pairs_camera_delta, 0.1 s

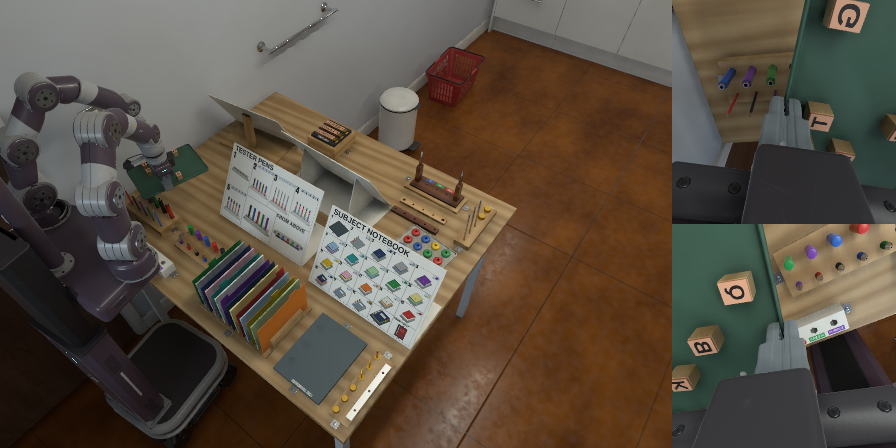R -566 -128 1622, 2 64 77, 59 61 -53, 3. L -658 -235 1712, 4 64 77, 59 60 -53, 3. Base. Camera 1420, -3 -64 -77

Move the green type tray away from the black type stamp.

R: position x=-2 y=-16 z=+49 rotation rx=+0.6 ry=+0.2 rz=-0.2 grip=-3 | L: position x=-2 y=-16 z=+49 rotation rx=+0.6 ry=-0.2 rz=-0.3 grip=-3 | base forward=+0 left=+0 turn_left=+0.0
